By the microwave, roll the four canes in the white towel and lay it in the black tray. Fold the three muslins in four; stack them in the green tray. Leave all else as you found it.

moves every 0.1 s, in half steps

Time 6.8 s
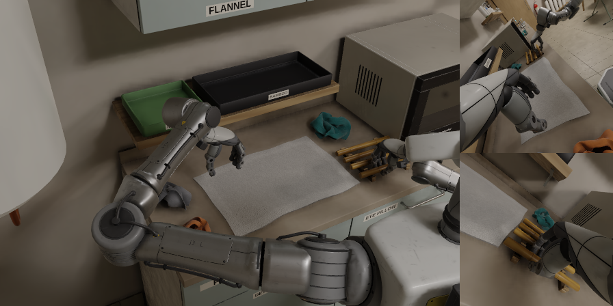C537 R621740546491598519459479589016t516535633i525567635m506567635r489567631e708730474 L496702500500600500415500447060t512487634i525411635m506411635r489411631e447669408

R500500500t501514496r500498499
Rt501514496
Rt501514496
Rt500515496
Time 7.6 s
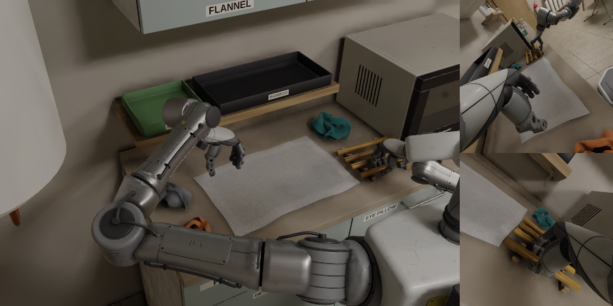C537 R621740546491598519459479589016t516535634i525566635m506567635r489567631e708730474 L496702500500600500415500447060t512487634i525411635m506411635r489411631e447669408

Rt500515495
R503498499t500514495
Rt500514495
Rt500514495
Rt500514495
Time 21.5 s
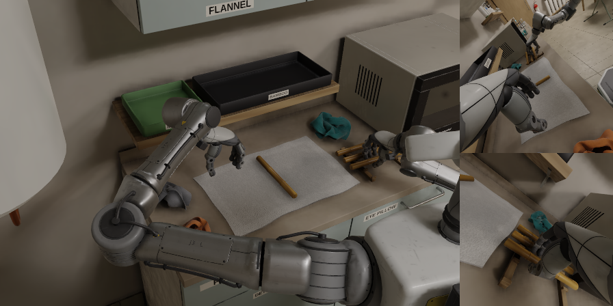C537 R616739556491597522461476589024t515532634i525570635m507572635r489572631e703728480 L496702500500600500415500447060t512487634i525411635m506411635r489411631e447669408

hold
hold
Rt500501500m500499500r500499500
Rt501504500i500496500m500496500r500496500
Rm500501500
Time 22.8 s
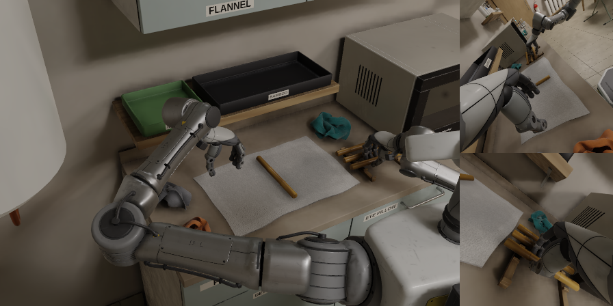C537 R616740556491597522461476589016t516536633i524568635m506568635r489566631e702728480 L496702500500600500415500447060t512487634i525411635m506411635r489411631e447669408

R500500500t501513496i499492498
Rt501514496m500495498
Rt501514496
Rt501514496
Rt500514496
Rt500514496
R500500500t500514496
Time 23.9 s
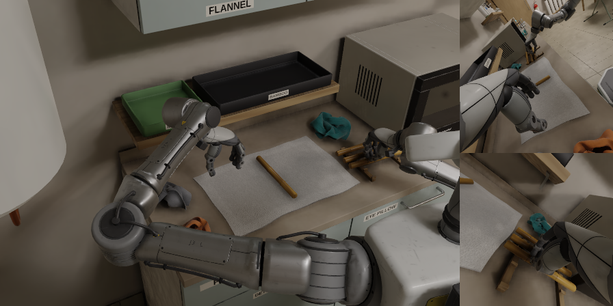C537 R616737556491597522461476589001t518546631i523562634m506565634r489565631e702726482 L496702500500600500415500447060t512487634i525411635m506411635r489411631e447669408

R497456497t499503499m500498500
R495466496t499504498i500496499m500498500
R493480496500498500500t498492503i501503502m500501502r500499501
R491492495500496500500t499494504i501500502m500499502r500497501
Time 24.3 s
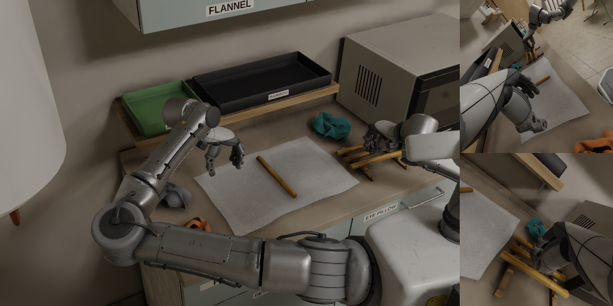C537 R614729556491597522461476589000t518547631i525560634m506561634r489564631e701722485 L496702500500600500415500447060t512487634i525411635m506411635r489411631e447669408

Rm500498501r500496501
Rt500501501i500496500m500496500r500495500
Rt500501500i500498500m501500500r500499500
R504500499t500497500i500502500m500502500r500502500
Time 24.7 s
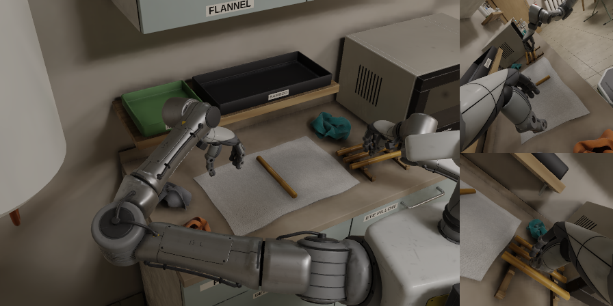C537 R613729555490597522459476588000t517543634i525559635m506559635r489560632e701722485 L496702500500600500415500447060t512487634i525411635m506411635r489411631e447669408

R508502501t500499500i500501500m500501500r500501500
R514506502500502500500t499496500i500504500m500503500r500503500
R518510504t500499500i500501500m500500501r500500499
R522512505502504501500t499496500i500504500m500504500r500503500
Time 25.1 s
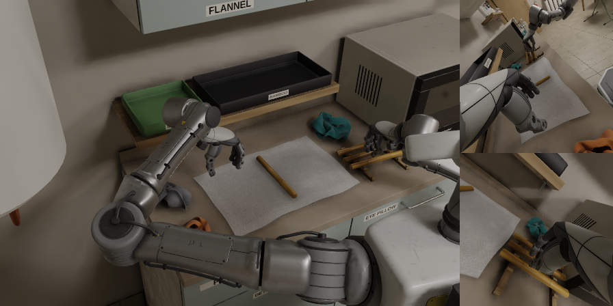C537 R615730556491597522460477589006t517540635i525562635m507562635r489562631e702723484 L496702500500600500415500447060t512487634i525411635m506411635r489411631e447669408

R522514505t500499500i500501500m499500500r499500500
R518516504t499496500i500503500m500503500r500504500
R514516502499502502500t499494500i500506500m500506500r500506500
R508516501t499491500i500509500m500509500r500509500
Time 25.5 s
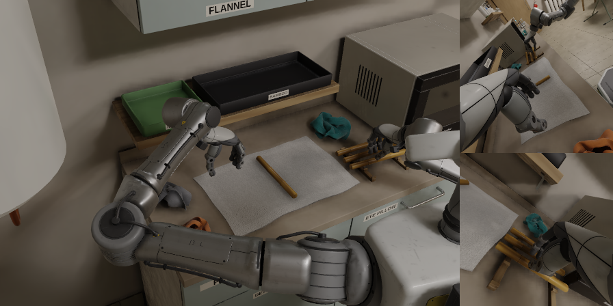C537 R619734557490597522462476589013t516536635i525565635m506565635r489566631e705724482 L496702500500600500415500447060t512487634i525411635m506411635r489411631e447669408

R503516499m500507500r500507500
R501518498
R501518498
R503518499
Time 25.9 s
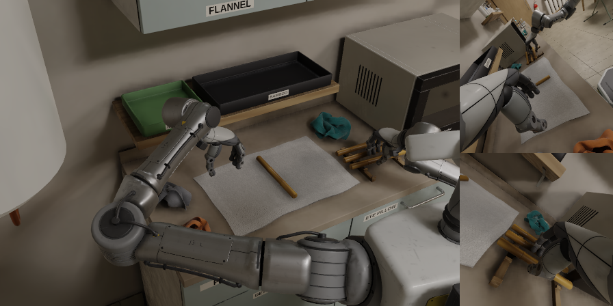C537 R619738557490597522462476589027t515529634i525572635m506572635r489573631e705726480 L496702500500600500415500447060t512487634i525411635m506411635r489411631e447669408

R503518499
R501514498
R501510498
hold
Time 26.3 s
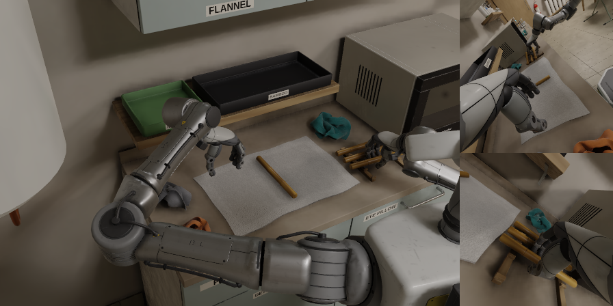C537 R619741557490597522462476589027t515529634i525572635m506572635r489573631e704728479 L496702500500600500415500447060t512487634i525411635m506411635r489411631e447669408

hold
Rt500502500i500499500m500499500
Rt501504500i500496500m500496500r500496500
Rt501506499i499498500m500499500
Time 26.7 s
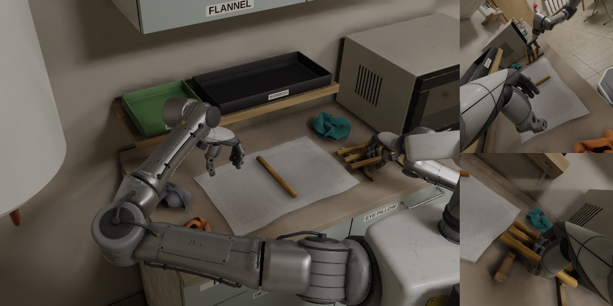C537 R619741557490597522462476589024t515531634i525571636m506571636r489572631e704728479 L496702500500600500415500447060t512487634i525411635m506411635r489411631e447669408

Rt501512497i499494499m500497499r500496500
Rt502517495i499491497m500495498r500495500
Rt501516495i499491497r500497499
R500498500t501518494i499489497m500494498r500496499
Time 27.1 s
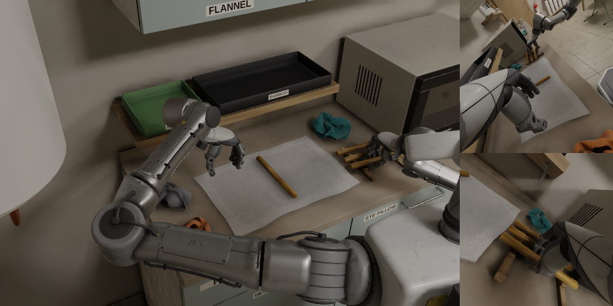C537 R619741557490597522462476589016t516536633i525568635m506569635r489568632e704728479 L496702500500600500415500447060t512487634i525411635m506411635r489411631e447669408

Rt501518494i499490497r500496499
R500500500t501519494r500497499
Rt501519494
Rt501519494i499490497r500497499
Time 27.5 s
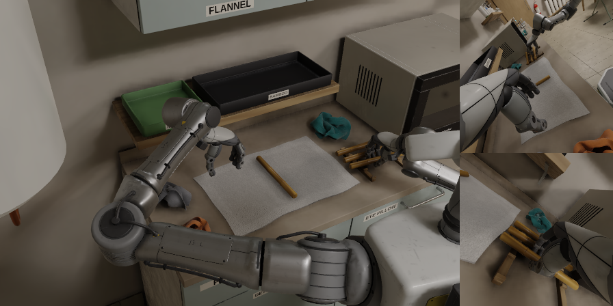C537 R619741558490597522462476589015t516537634i525568635m506568635r489568631e704728479 L496702500500600500415500447060t512487634i525411635m506411635r489411631e447669408

Rt501519493
R502498501t501519493
Rt501519493
R503494499t501518493
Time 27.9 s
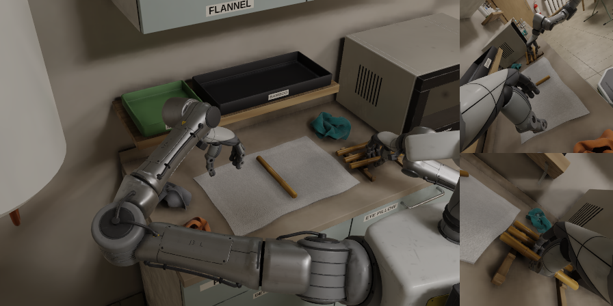C537 R619741558490597522462476589015t516537634i525568635m506568635r488568631e704728479 L496702500500600500415500447060t512487634i525411635m506411635r489411631e447669408

R501486498t501518493
R499474497t501518493
R499464497t501518494
R499460496t501518494
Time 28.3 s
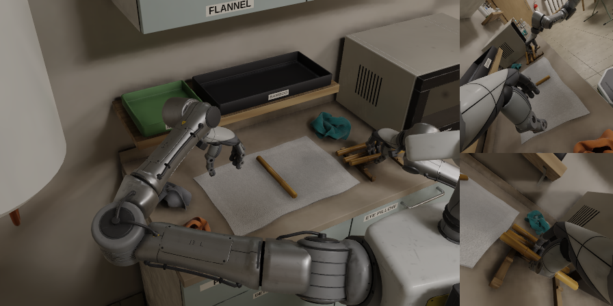C537 R619738558490597522462476589015t516537633i525568635m506568635r488568631e704726480 L496702500500600500415500447060t512487634i525411635m506411635r489411631e447669408

R499458496t501518494
R497466495t501519494
R497474497t501519494
R495484496500498500500t501519493
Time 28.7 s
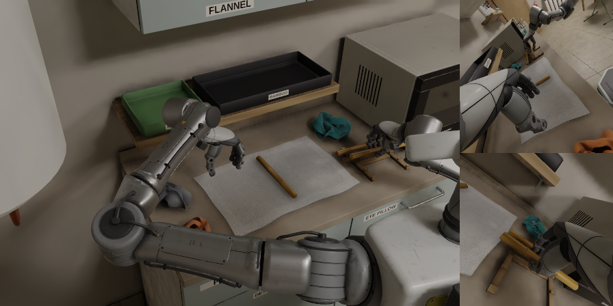C537 R618730557490597522462476589015t516537634i525568635m506568635r488568631e703723483 L496702500500600500415500447060t512487634i525411635m506411635r489411631e447669408

R493492496t501519493
R489498494500494500500t501519493
R485500495500490500500t501518493
R481500494498486499500t501518493
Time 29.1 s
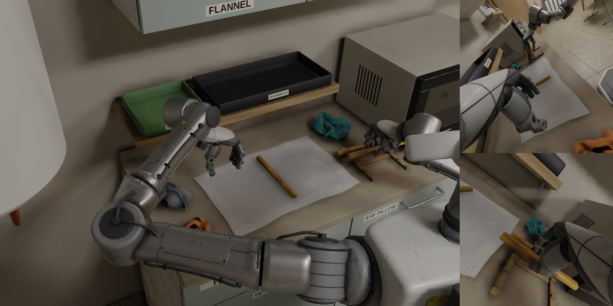C537 R616730557490597522459476588015t516537634i525568635m506568635r488568631e703723484 L496702500500600500415500447060t512487634i525411635m506411635r489411631e447669408

R477500493498484499500t501518493
R471500491498480499500t501518494
R469502492499476497500t501518494
R465502491499474497500t501518494
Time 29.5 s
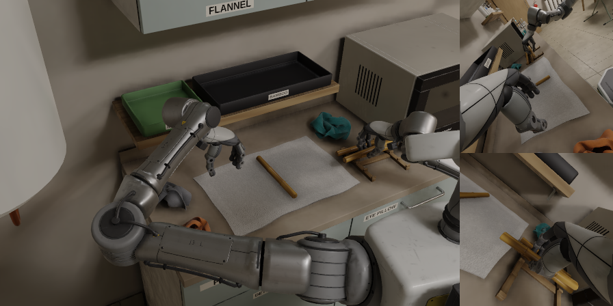C537 R609730555488598519446478581015t516537634i525568635m506568635r488568631e701721486 L496702500500600500415500447060t512487634i525411635m506411635r489411631e447669408

R463502490498472499500t501519494
R459502489496470499500t501519494m500496499
R457502490496468499500t501519494
R454502492498466499500t501519493
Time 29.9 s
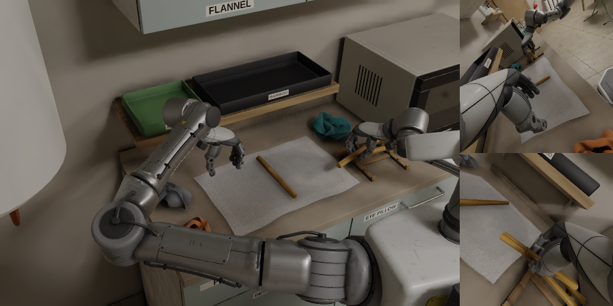C537 R601731553486598514430481569015t516537634i525568635m507568635r488568631e699718490 L496702500500600500415500447060t512487634i525411635m506411635r489411631e447669408

R453502489498464499500t501518493
R451502489499464497500t501518493
R449502488499464497500t500518493
R447504487497462497500t500518493
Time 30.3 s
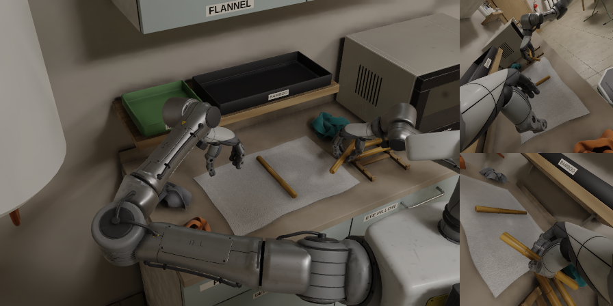C537 R590732551485599509414483548015t516537634i525568635m507568635r488568631e693714495 L496702500500600500415500447060t512487634i525411635m506411635r489411631e447669408

R449504490497462497500t500518493
R449502490499462497500t500518493
R447502487499460496500t500518493
R449502488499462496500t500518493
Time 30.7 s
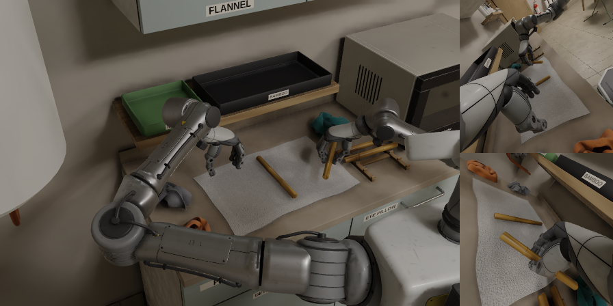C537 R580733549486599504404486526015t516537633i525568635m507568635r488568631e684709501 L496702500500600500415500447060t512487634i525411635m506411635r489411631e447669408

R449502488499462496500t500518494
R451504490499462497500t500518494
R451502490501464498500t500518494
R453502489501466496500t500518493
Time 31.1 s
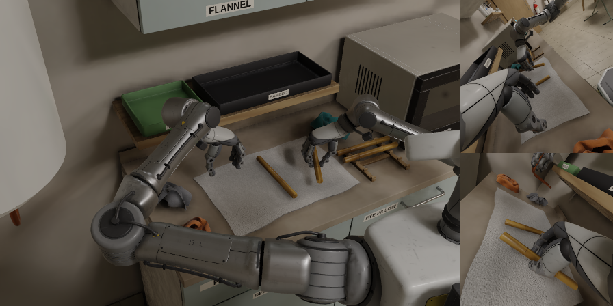C537 R569735547489599499401489498016t516537633i525568635m507568635r488568631e671705506 L496702500500600500415500447060t512487634i525411635m506411635r489411631e447669408

R456502488501466496500t500518493
R459502489501468496500t500518493
R461502490501470498500t500518494
R463500490501472498500t500518494
